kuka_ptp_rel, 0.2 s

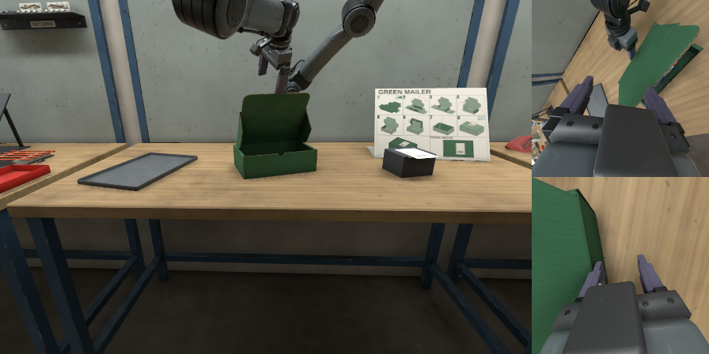R joints 36 14 -49 29 -42 -6 5, 541 -154 72, 23 44 -87, 89 -45 0, 60. L joints 17 16 -65 108 5 -73 -34, 412 -71 309, 52 -26 -81, -83 7 -56, 93. Torso joints 762. Base. Camera -277 594 323, 69 -64 -34, -68 -73 -2

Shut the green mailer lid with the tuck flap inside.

R: PTP_REL {A1 -0.03, A2 0.06, A3 0.02, A4 0.13, A5 -0.02, A6 -0.06, A7 0.04}
R: GRIP(60.2)
L: PTP_REL {A1 0.31, A2 1.65, A3 -2.56, A4 0.10, A5 1.78, A6 1.29, A7 0.91}
L: GRIP(93.6)
